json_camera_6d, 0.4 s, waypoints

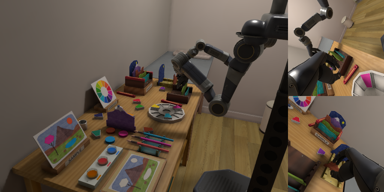R 260 -181 1598, -7 90 43, -94 -20 27, 24, tips 15 27 124, 24 66 126, 6 66 125, -10 40 66, -21 39 59. L 215 -62 1308, -26 72 65, -67 35 -65, 13, tips 15 -33 125, 24 -60 125, 6 -61 126, -10 -40 66, -21 -39 59. Base. Camera 621, 4 -91 -41
{"right": {"position": [0.260, -0.181, 1.598], "rotation": [-0.329, 0.389, -0.860, -0.942, -0.201, 0.269], "gripper": 0.024, "thumb": [0.015, 0.027, 0.124], "index": [0.024, 0.066, 0.126], "middle": [0.006, 0.066, 0.125], "ring": [-0.010, 0.040, 0.066], "little": [-0.021, 0.039, 0.059]}, "left": {"position": [0.215, -0.062, 1.308], "rotation": [0.692, 0.605, -0.395, -0.674, 0.345, -0.653], "gripper": 0.013, "thumb": [0.015, -0.033, 0.125], "index": [0.024, -0.060, 0.125], "middle": [0.006, -0.061, 0.126], "ring": [-0.010, -0.040, 0.066], "little": [-0.021, -0.039, 0.059]}, "base": [0.000, 0.000, 0.000]}

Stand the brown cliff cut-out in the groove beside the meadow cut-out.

{"right": {"position": [0.252, -0.217, 1.668], "rotation": [-0.349, 0.368, -0.862, -0.932, -0.234, 0.278], "gripper": 0.024, "thumb": [0.015, 0.027, 0.124], "index": [0.024, 0.066, 0.125], "middle": [0.006, 0.066, 0.125], "ring": [-0.010, 0.040, 0.066], "little": [-0.021, 0.039, 0.059]}, "left": {"position": [0.215, -0.062, 1.308], "rotation": [0.692, 0.605, -0.395, -0.674, 0.345, -0.653], "gripper": 0.014, "thumb": [0.015, -0.033, 0.125], "index": [0.024, -0.060, 0.125], "middle": [0.006, -0.062, 0.126], "ring": [-0.010, -0.040, 0.066], "little": [-0.021, -0.039, 0.059]}, "base": [0.000, 0.000, 0.000]}
